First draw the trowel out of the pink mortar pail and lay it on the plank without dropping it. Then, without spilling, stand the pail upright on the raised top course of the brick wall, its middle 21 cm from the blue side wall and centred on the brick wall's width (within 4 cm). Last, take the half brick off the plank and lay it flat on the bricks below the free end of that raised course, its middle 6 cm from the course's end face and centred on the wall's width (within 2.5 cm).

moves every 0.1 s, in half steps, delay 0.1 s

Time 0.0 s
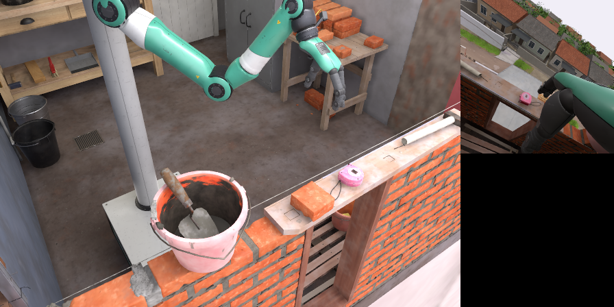C540 R565659509500600500553500415119t521486652i530630654m506630655

hold
R492498492498502498500t500506501i500494501m500494500
R478494482496506494500t500511501i500489501m500488500
R458488464494512488500t500511501i500488501m500488500
R438484449492518484500t500512500i500489500m500488500
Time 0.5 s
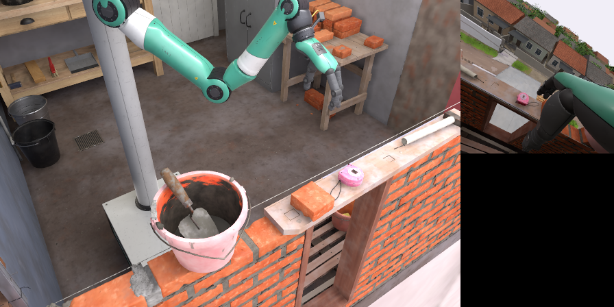C540 R561659506504600498550496414106t522495653i530621655m506622655

R425484437490522482500t500512500i500489500m500488500
R421482433488524480500t500512500i500490500m500488500
R417480433488524478500t500513500i500490500m500488500
R417480433488524478500t500511500i500489500m500488500
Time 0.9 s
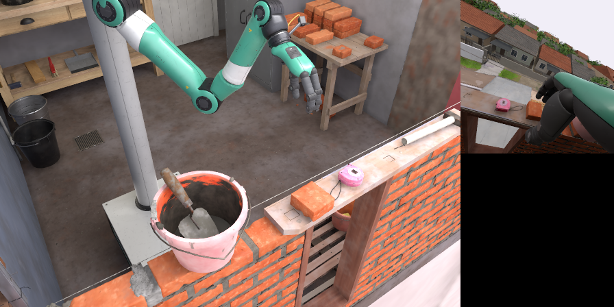C540 R546654492518598488534482407078t522509653i530607655m506607655

R419482431488526480500t500510500i500489500m500488500
R419482431488526480500t500509500i500489500m500488500
R419482431488526480500t500509500i500495500m500495500
R419482431488524480500t500507500i500494500m500495500
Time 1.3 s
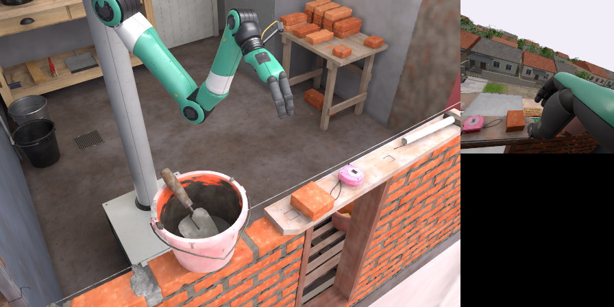C540 R526649474532591473509469405050t521522653i530593655m506592655

R421484431488524482500t500502500
R419488431490526484500t500499500i500498500m500499500
R421494433494526486500t500504499i500495499m500498499
R421498431496526488500t500502500i500499500m500499500
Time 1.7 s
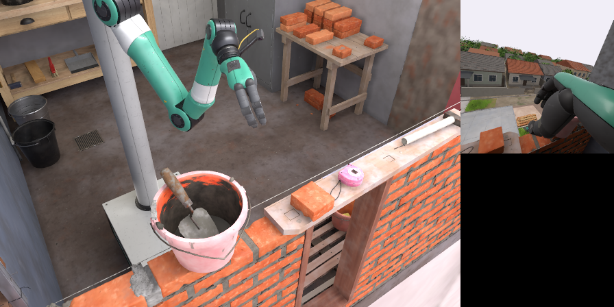C540 R508646459537584461487463408044t522525653i530589655m506590654

R421500429498526490500t500503500i500497500
R421506429502526492500t500499500i500502500m500501500
R423512429506526496500i500501500
R425516429510526500500
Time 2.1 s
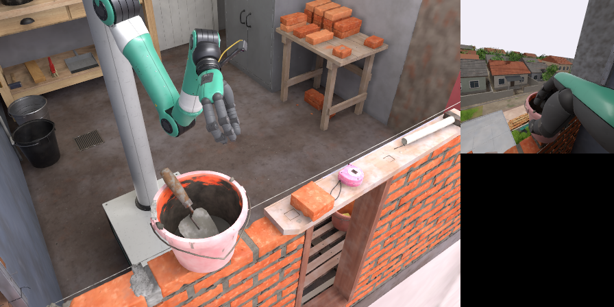C540 R493647444536582455469465411041t522527653i530588655m506589654

R425520429514526500500
R425522429516524502500
R429526431518522506500
R433530435518522508500
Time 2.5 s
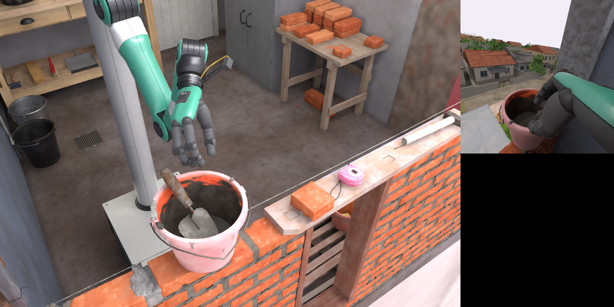C540 R475652429527587459453475415043t521526653i530589655m506590654

R445526447516518506500
R462518464512514504500
R480512480508508504500
hold
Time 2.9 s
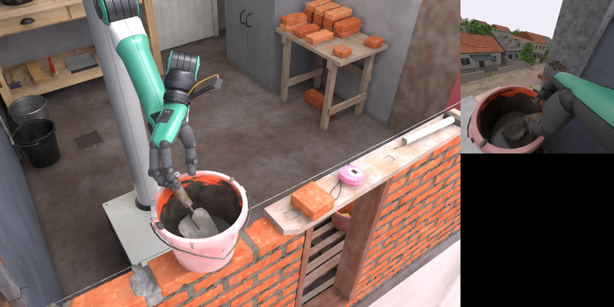C540 R464658418519593467443483419043t521526653i530589655m506590654

hold
hold
hold
R504516494t500503500i500496500m500497500
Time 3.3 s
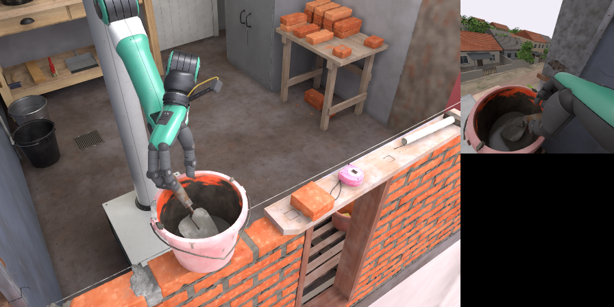C540 R464658418519593467443483419043t521526653i530589655m506590654

R506534488t500504500i500494500m500496500
R510550484
R512558482t500504501m500496501
R510554482t499500500m500501500
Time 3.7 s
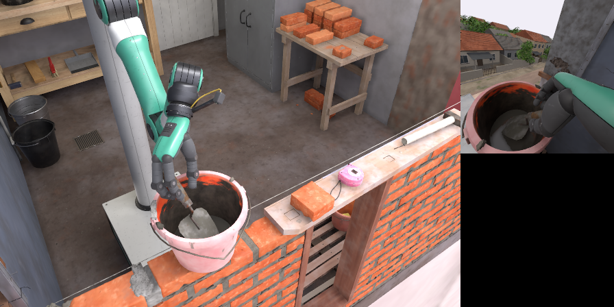C540 R466668415519593468443483419034t522530653i530583655m506586654

R506538488t500505499i500496499m500498500
R504520494t500502500i500499500
Rt500506499i500497499m500497499
Rt500499500i500502500m500499500
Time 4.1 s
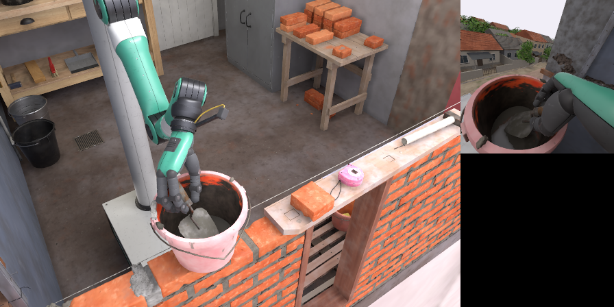C540 R467674413519593468443483419029t522533653i530581654m506584654

Rt500501500i500498500m500498500
Rt500502501i500497501m500496501
hold
Rt500504500i500495500m500495500
Rt500505500i500494500m500494500
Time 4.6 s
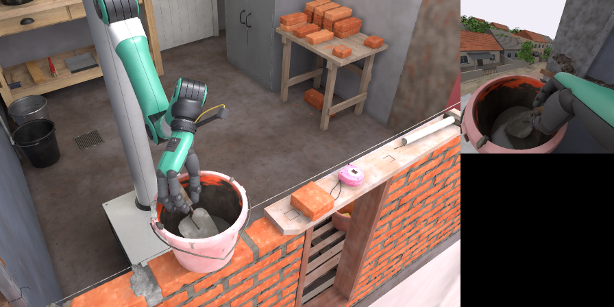C540 R467674413519593467443483419022t522537653i530578655m506580655

Rt500505500i500494500
Rt500504500i500499500m500495500
Rt500499500m500494500
hold
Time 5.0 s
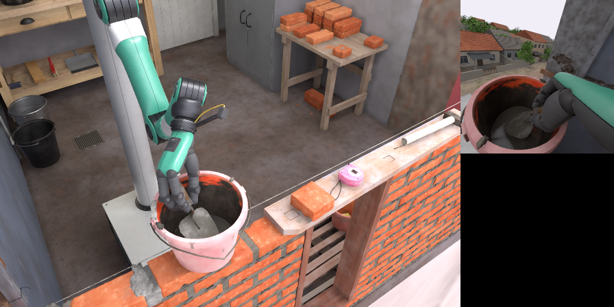C540 R467673413519593467443483419014t522540654i530575655m506574655

Rm500494500
Rt500506499i500496499m500500499
Rt500511497i500493498m500499498
Rt500509498i500495499m500500499
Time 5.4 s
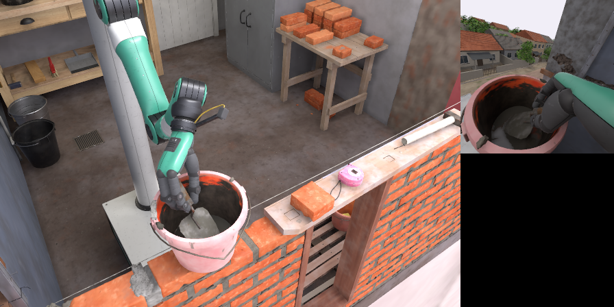C540 R467674413519593467443483419012t522540654i530574655m506570655

Rt501509498i500494498m500498499
Rt501509498i500493498m500497499
Rt501510497
hold
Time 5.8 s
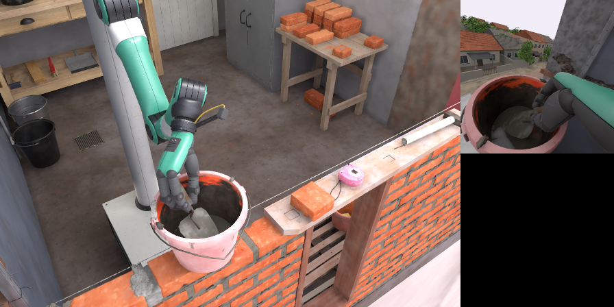C540 R467674413519593467443483419011t521541653i530574655m506570654

R500498500500500502500
R502492500502500506500
R506486498504496510500
R508478498506494514500
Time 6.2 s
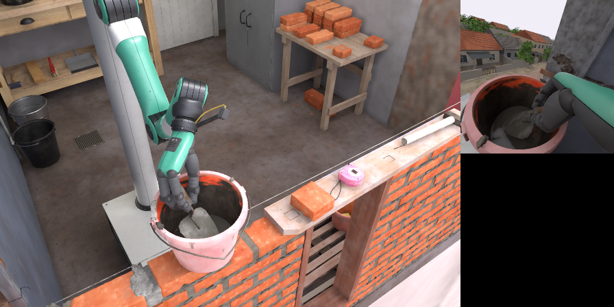C540 R467673413516594468444482419010t521541653i530574655m506570654

R510476498508492518500
R510474498508492520500t502511497i499492497
R510472496508492522500t502513497i499491497m500497498
R512470498510490522500t502514496i499490496m500496498
